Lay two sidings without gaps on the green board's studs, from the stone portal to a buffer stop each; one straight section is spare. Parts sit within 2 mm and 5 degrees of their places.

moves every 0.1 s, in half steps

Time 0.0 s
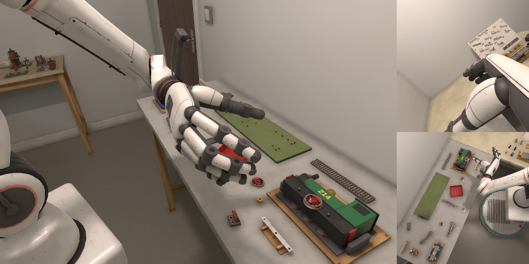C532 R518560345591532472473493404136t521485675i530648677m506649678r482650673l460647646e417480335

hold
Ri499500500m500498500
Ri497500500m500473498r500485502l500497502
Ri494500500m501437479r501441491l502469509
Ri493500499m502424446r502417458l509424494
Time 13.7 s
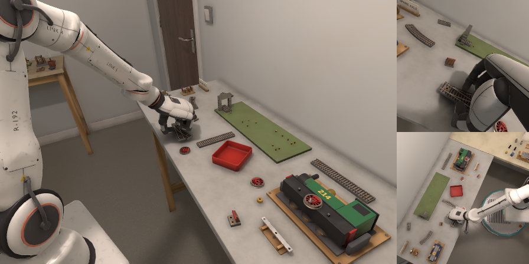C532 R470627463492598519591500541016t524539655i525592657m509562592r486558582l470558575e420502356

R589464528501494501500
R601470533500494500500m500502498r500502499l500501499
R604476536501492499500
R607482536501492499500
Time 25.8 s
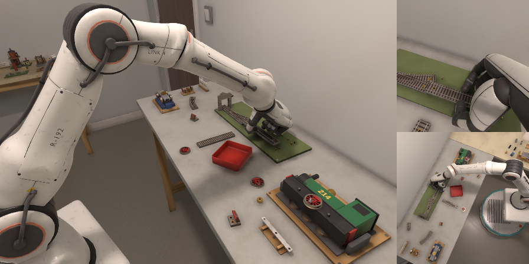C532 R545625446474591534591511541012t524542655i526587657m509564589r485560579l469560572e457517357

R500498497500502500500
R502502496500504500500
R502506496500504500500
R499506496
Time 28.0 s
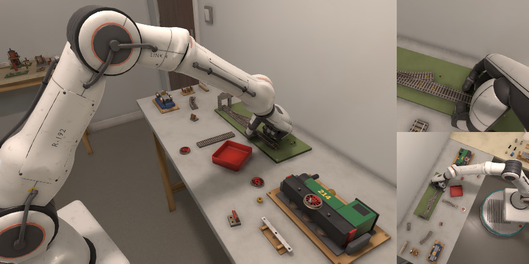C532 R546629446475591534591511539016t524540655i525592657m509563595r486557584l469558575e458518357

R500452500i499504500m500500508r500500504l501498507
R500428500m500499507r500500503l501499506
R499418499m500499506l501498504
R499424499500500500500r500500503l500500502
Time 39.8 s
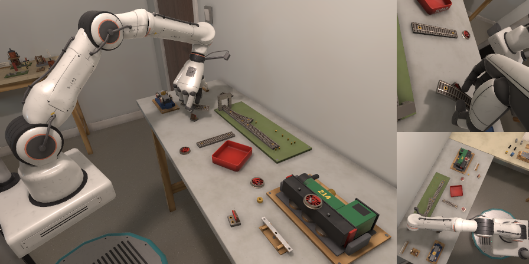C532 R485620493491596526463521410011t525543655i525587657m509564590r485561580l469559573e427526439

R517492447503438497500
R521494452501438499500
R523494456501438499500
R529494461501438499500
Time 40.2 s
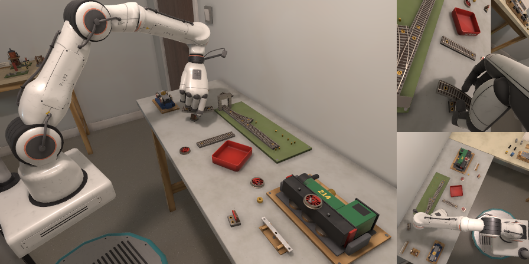C532 R489619483480596522508524403011t525543655i525587657m509564590r485561580l469559573e422518433

R532494467501440499500
R537496470500440500500
R540496473499440499500
R545496476499438496500
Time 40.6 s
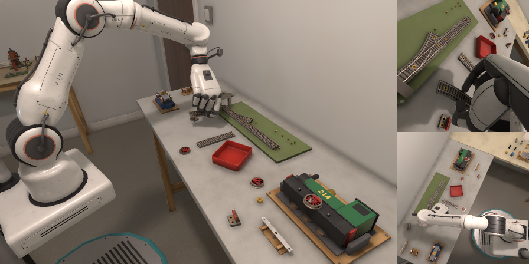C532 R497618476472595511550524417011t525543655i525587657m509564590r485561580l469559573e420515429

R548496479499438496500
R552500481498440494500
R558498484499440493500
R563498484498440491500
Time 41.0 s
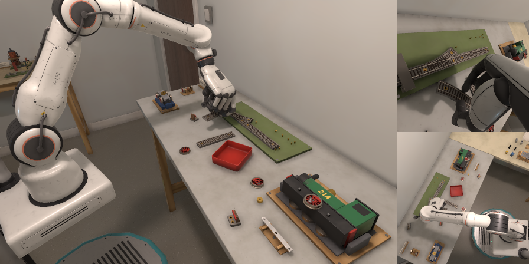C532 R508618471472596496582522448011t525543655i525587657m509564590r485561580l469559573e420514426

R566500484499438490500
R569502484501440489500
R573502483502440487500
R578502482502440487500
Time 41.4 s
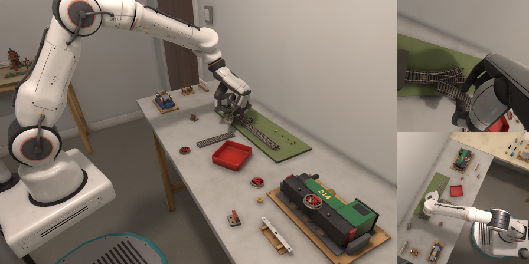C532 R523619467482597483598516490011t525543655i525587657m509564590r485561580l469559573e422513422

R579504481504440486500
R578506482507444486500
R573506480507448486500
R565506480508456488500
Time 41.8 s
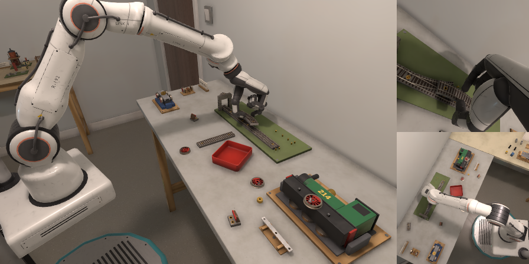C532 R541621463498598480594509533011t525543655i525587657m509564590r485561580l469559573e428515417

R554506482508462491500
R548508485506468492500
R541506485506474492500
R530510489506482495500
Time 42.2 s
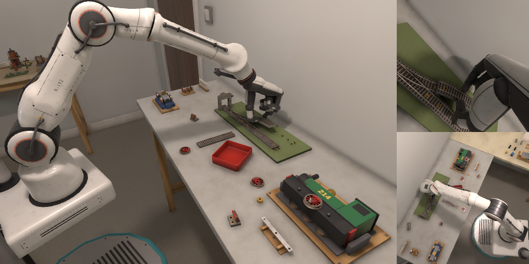C532 R552623460507598483583503555011t525543655i525587657m509564590r485561580l469559573e434518414

R522508491506486495500
R513510494504490496500
R509506495
hold
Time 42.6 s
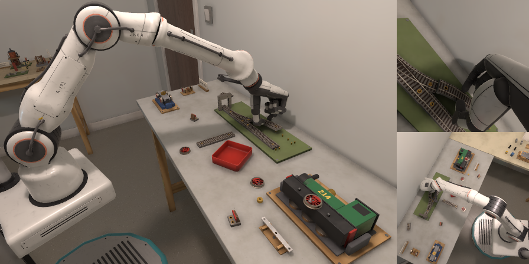C532 R556625459511598486579500562011t525543655i525587657m509564590r485561580l469559573e437520413

hold
R497498500
hold
hold
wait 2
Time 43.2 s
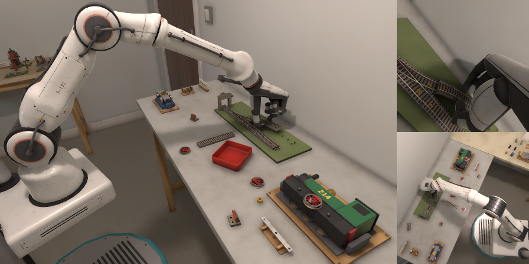C532 R556625459511598486579500561011t525543655i525587657m509564590r485561580l469559573e437520413

R497498503
hold
hold
hold
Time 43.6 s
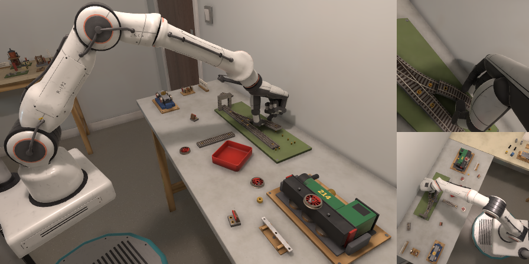C532 R556625459511598486579500561011t525543655i525587657m509564590r485561580l469559573e437520413

R500496494507498505500
R502494493511498509500
R502494493509500508500
R500494497505500503500
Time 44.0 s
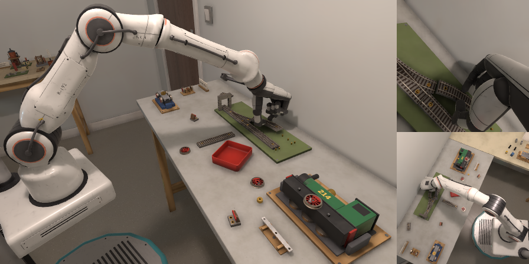C532 R556625458506599492578500562011t525543655i525587657m509564590r485561580l469559573e438521411

hold
hold
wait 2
R497502500
R497504500
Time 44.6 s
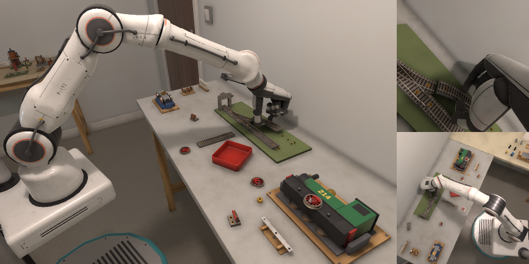C532 R556625459506600492578500562011t525543655i525587657m509564590r485561580l469559573e438522411

R497506500
R499506499
R499506499
R499506499
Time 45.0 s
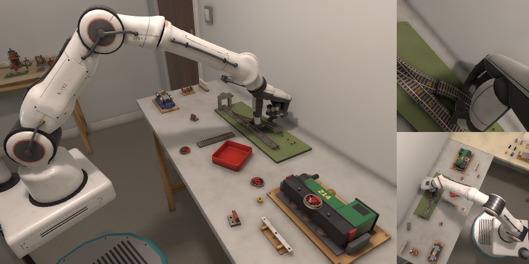C532 R556627459506600492578500562011t525543655i525587657m509564590r485561580l469559573e439522411

R497506500
R497510500
R499510499
R499504499
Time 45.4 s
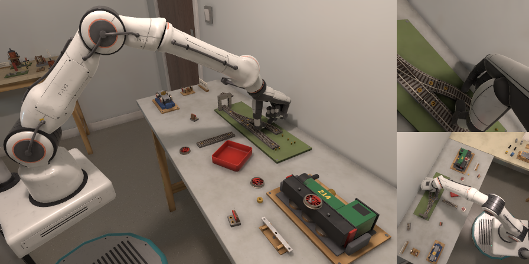C532 R556629459506600493578500562011t525543655i525587657m509564590r485561580l469559573e439523411

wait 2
Rt500508497i501492497
Rt500501500i500499500
Rt500499500i500501500
Rt500498500i500502500
Rt500497500i500503500
Rt500497500i500503500
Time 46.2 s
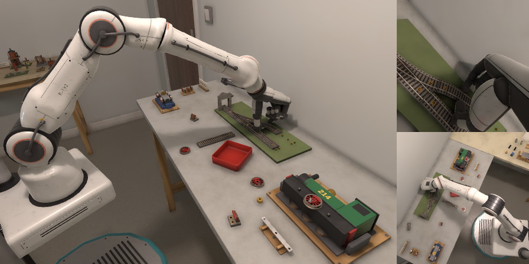C532 R556629459506600492578500562014t525541655i525589657m509564590r485561580l469559573e440523411

R497494500t500499500i499503500m500499502r500499501l500499501
R497480500t500496499i499506499m500499507r501496504l500499502
R497462505t499497499m500499508r500497509l501498507
R490436525504498499500m500500509l501499505
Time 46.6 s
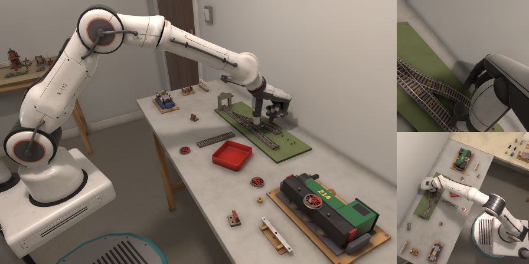C532 R556625459506600493578500562020t525537655i524595656m509563596r486557584l469557576e438521411

R477418550507496496500t499500500m500499508r500500505
R464418577510494491500m500499506r500500503l501500502
R454434599514494485500m500499504r500500503l501500502
R451454613517492483500r500500503l500500502
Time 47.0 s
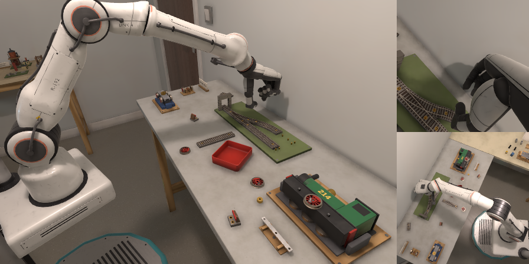C532 R550609475513599501576490565020t524537655i524596656m509562604r486557590l469557580e429515413

R450466616518490484500r500500503l500500502
R452480617515490490500l500500502
R450490622512490495500l501500502
R450498624505490503500
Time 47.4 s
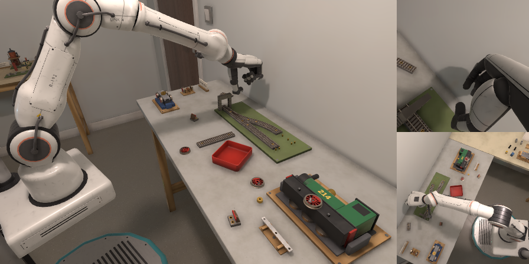C532 R540604502521597512569477568020t524537655i524596656m509562605r486557593l469557583e424513419

R451506626499490511500l501499501
R454518626495488518500
R456530622493490519500l500499501
R459546611493490519500
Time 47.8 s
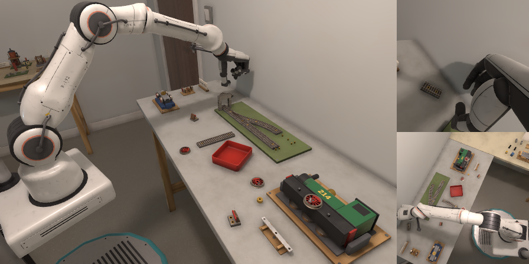C532 R529608529509599509566488574020t524537655i524596656m509562605r486557593l470556584e428522433

R465558593495492515500
R475564565498494510500
R483560539
R493544517
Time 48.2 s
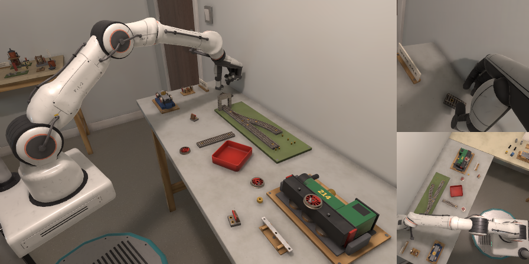C532 R523622544500600505563496577020t524537655i524596656m509562605r486557593l469555584e433535443

R498528504
R500514497
hold
hold
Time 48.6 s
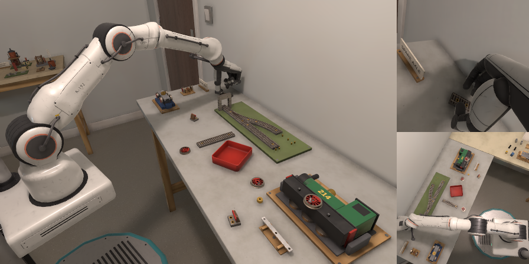C532 R523626545500600506563495577020t524537655i524596656m509562605r486557593l469555584e433536444

hold
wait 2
R500498497
R502498496
hold
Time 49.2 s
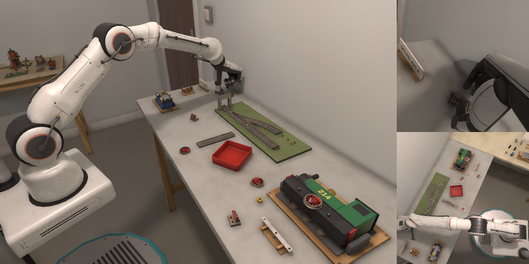C532 R523626545501600506563495577020t524537655i524596656m509562605r486557593l469555584e433536444

hold
hold
R497506497500498500500
R495516497500496500500
R496522496
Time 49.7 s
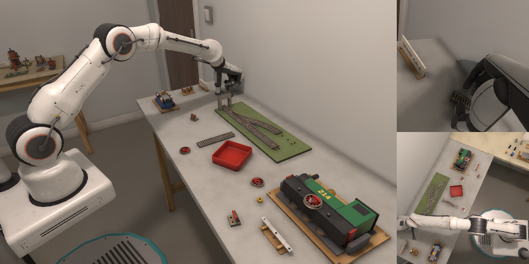C532 R523628545500600506562495578020t524537655i524596656m509562605r486557593l469555584e434537444

R497518497t501503500i500497500
R499514499t501505500i500495500
R499508499
R499504499t500503500i500495500
